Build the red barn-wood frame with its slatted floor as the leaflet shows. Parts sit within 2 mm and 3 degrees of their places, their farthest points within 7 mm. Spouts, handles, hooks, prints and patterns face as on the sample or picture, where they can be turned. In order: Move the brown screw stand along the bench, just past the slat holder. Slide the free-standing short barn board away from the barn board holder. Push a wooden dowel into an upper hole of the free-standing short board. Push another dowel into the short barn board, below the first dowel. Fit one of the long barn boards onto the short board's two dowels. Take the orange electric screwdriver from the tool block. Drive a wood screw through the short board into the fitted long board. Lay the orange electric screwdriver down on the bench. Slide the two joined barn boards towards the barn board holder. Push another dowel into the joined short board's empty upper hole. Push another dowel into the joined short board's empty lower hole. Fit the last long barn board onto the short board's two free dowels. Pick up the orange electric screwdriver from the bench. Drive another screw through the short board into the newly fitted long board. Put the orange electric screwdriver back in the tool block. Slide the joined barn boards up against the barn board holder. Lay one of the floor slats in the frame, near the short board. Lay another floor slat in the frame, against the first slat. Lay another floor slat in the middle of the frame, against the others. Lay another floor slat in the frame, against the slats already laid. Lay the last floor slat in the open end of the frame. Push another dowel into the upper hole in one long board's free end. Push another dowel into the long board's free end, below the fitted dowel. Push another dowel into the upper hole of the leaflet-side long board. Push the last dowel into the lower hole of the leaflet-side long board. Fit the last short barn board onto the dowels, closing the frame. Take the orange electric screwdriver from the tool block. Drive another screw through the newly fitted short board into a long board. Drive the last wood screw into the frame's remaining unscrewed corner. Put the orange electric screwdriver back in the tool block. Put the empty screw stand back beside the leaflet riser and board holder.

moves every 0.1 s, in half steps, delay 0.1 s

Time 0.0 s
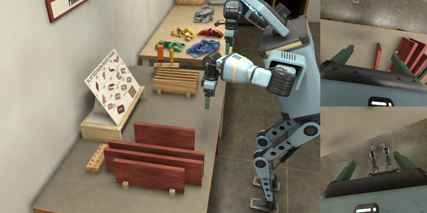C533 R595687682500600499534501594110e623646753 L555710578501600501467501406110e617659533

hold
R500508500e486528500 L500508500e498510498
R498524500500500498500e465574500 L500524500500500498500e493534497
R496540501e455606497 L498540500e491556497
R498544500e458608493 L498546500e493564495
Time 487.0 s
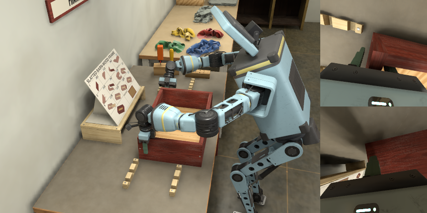C533 R500765682481557420597500477000e587727735 L477765559500600500524500597050e544699521

L500500500500500500460
L500500500500500500460
L500500500500500500460
L502500500500500500467
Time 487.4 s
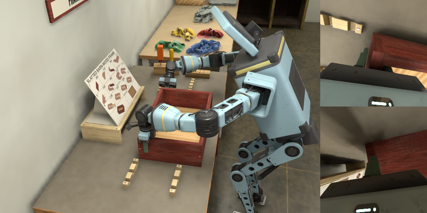C533 R500765683481557420597500476000e587727735 L477765559500600500524500597026e544699521

hold
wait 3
R502500498
L503500504
R499500496 L503500506
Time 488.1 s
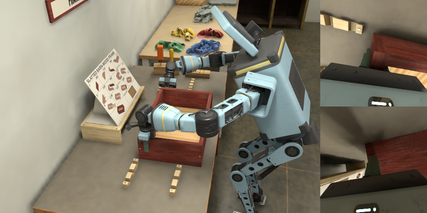C533 R500765682481557420597500476000e587727735 L477765558500600500524500597019e544699521

R497500494 L503500508
R497500492 L504500512
R498498490 L504500513
R498498490 L505500515
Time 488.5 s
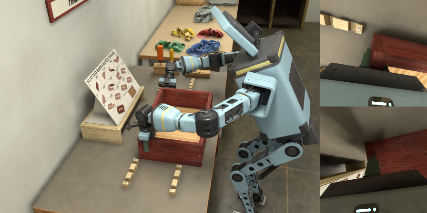C533 R499765681481558420597500476000e586727734 L477765558500600500524500597019e544699521

R498498486 L505500519
R497500482 L506500521
R498500478 L506500523
R498498474 L506500525
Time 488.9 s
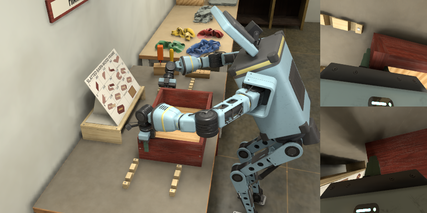C533 R499765681480558421597500476000e586727734 L477765559500600500524500597019e544699521

R497498472 L506500527
hold
R499496472 L507500529
hold
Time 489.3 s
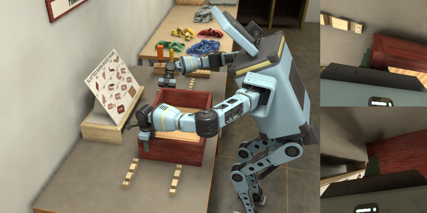C533 R498766681480559422597500475000e586727734 L477765559500600500524500597019e544699521

hold
hold
R500498478 L506500525
R502498486 L506500521
R504496499e500496502 L503500516
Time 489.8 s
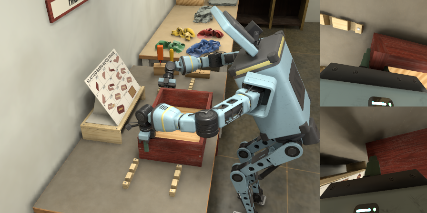C533 R498765681480559421597500476000e586727734 L477765559500600500524500597019e544699521

R504490513e504490510 L501500508
R503468520 L501500504
R503444520 L500500500500500500531
R502422510
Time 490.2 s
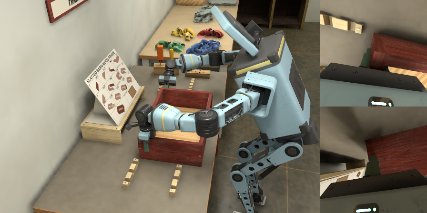C533 R499760683481557420597500476000e586725736 L477765559500600500524500597020e544699521

R502414502
R502420500 L500494500
R500434500 L500482500
R500454500 L500464500
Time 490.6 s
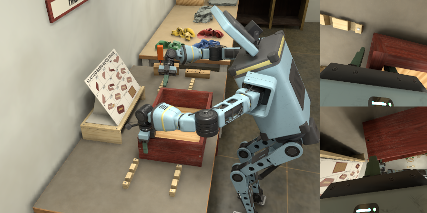C533 R500743684481558421597500476000e587718740 L477764559500600500524500597050e544699521

R502472500 L500448500
R500488500e501488504 L500432500
L500420500
L500422500502500500500
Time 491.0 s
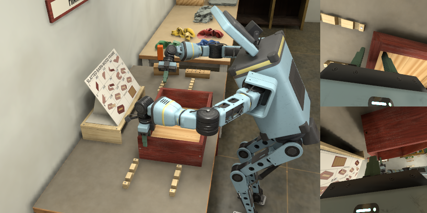C533 R500737684481558421597500476000e586714741 L477751559500600500524501597050e544696520

L500432500
L500460500
hold
hold
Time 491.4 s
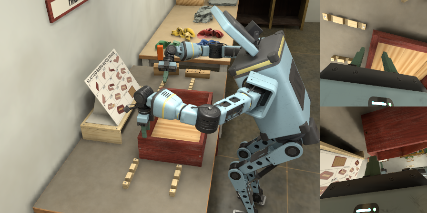C533 R500737684481557420597500476000e586713741 L477739559500600500524500597050e544693521

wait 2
B500500501
B501503510
B504510526
B506516543
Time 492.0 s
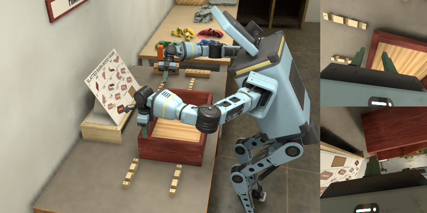C533 R499737682482557420597500478000e585714740 L477739557500600500523500597050e545693519

L497504494 B508521555
B508523562
B508523561
B507520555
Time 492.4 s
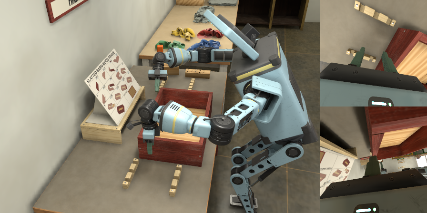C533 R486737651494557418600500493000e562714722 L484740524500600500507500600050e557693498

B506516543
B504510526
hold
hold
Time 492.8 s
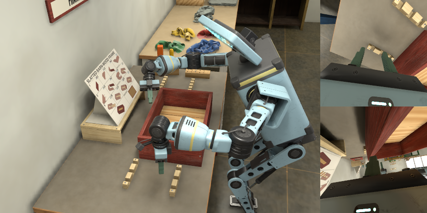C533 R479737624506558419600500507000e545713704 L495740498500600501494499600050e571693482

R503500516502500500540 B500500500
R502500526508500499540
R504502548516500499540
R506502574522500500540
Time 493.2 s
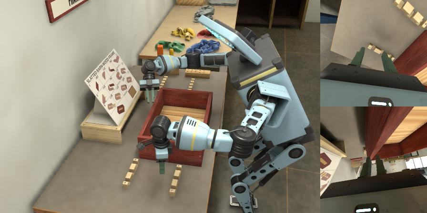C533 R480738627506560420600499507022e545713705 L495739498500600500494500600050e571693481

R510502598528500499540
R512502610532500499500
R508502612532500499500e515458544
R508502614534500498500e517458540
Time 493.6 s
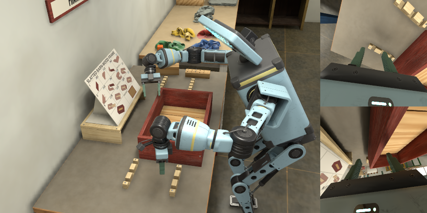C533 R482738646506575434600498506076e548707715 L495739498500600500494500600050e571693481

R511500616534500498500
R510500614534500498500
R509502616534502498500
R509500616534502498500
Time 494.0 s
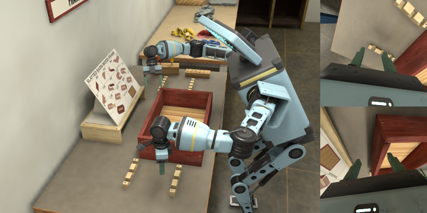C533 R484738672506589455600495505076e552700723 L495739498500600500494500600050e571693481

R511498616535500500500e519472527
R510498614533500501500e521472527
R509498616533502501500e520478525
R509500616535502500500e518482521
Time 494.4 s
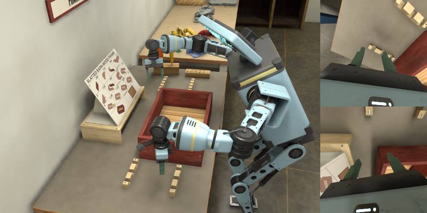C533 R486738697506597478600494503076e557694729 L495739498500600500494500600050e571693481

R509496616535500500500
R508496614535500500500
R511496616535502500500
R509494616533502503500
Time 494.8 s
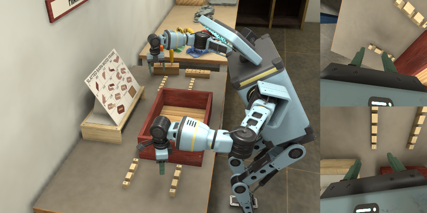C533 R489738723506600504600494500076e561691734 L495739498500600500494500600050e571693481

R509494616533500503500e517486519
R509496616535500500500
R508494614535502502500
R510494612533502503500
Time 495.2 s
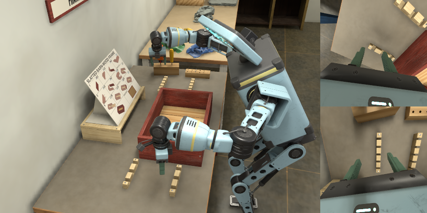C533 R491736749505596529600495498076e565689738 L495739498500600500494500600050e571693481

R509492616533500503500
R508492612533500503500e510500513
R508492600531500503500e511500508
R506492584527500504500e508500509
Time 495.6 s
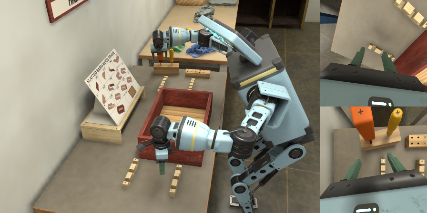C533 R493735774504586551600498496076e568690741 L495739498500600500494500600050e571693481

R504496560519500503500
R502498536511500502500
R500500514
R501500504502500500500
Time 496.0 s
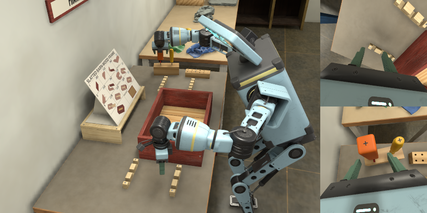C533 R495734788503577563600500496076e569690742 L495739498500600500494500600050e571693481

hold
R500500498
hold
hold
R498500498
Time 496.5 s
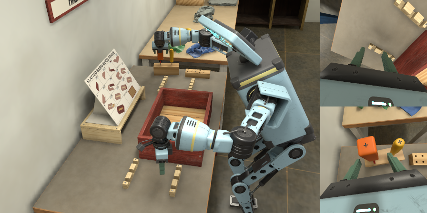C533 R495734789503577564600500495076e569690742 L495739498500600500494500600050e571693481

R497500496
R500500498
hold
hold
hold
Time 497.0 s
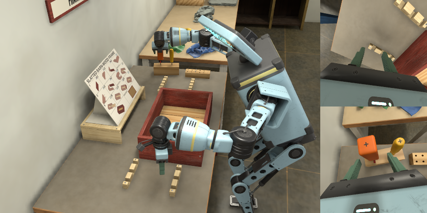C533 R494734788503577564600500496076e569690742 L495739498500600500494500600050e571693481

R499506506
R496512513
R495520521
R494526527
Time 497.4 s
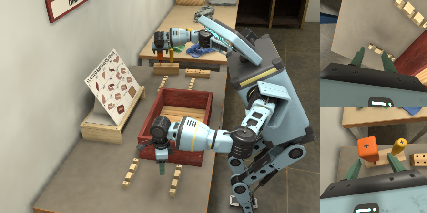C533 R494735790503577564600500495076e569691742 L495739498500600500494500600050e571693481

R496528525
R497522521
R501518516
R502514512
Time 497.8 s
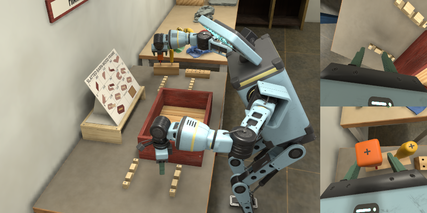C533 R493741795503577564600500495076e566695740 L495739498500600500494500600050e571693481

R501512508
R499506506
hold
R500500500
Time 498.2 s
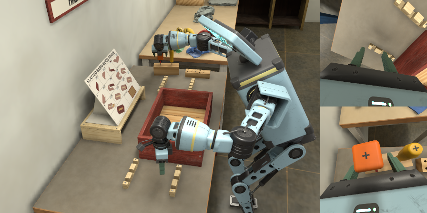C533 R493743797503577564600500495076e566696739 L495739498500600500494500600050e571693481

hold
R500500500500502500460
R500500500500502500460
R500500500500500500460
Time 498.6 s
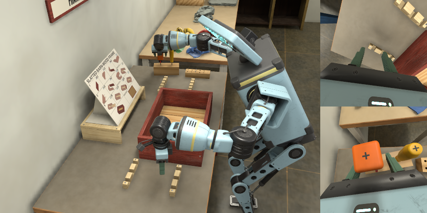C533 R493743797503577564600500495061e565696739 L495739498500600500494500600050e571693481

R500500500500500500460
R500500500500500500460
R500500500500500500490
R500500500500500500490
R500500500500500500490
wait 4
R500494500
R500486500
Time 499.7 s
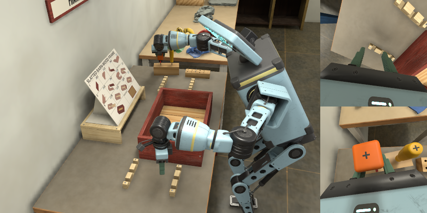C533 R493743797503577564600500495042e565696739 L495739498500600500494500600050e571693481

R500470500
R500458500
R500448498
R500442498
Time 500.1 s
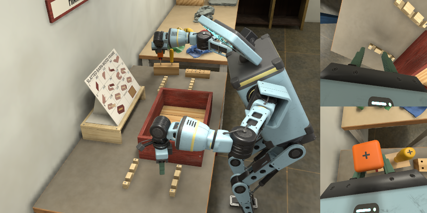C533 R493737797503577564600500495042e565694739 L495739498500600500494500600050e571693481

R500438500502498500500
R500436500500496498500
R498424498498488498500e503460495
R497412496494480499500e510452500
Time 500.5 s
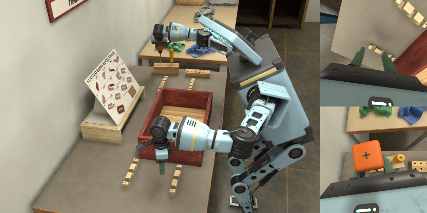C533 R493723797502577563600499498042e565689738 L495739498500600500494500600050e571693481

R506408497491474497500e522454509
R513412496491470497500e533458519
R531432491493468497500
R550456486493470497500
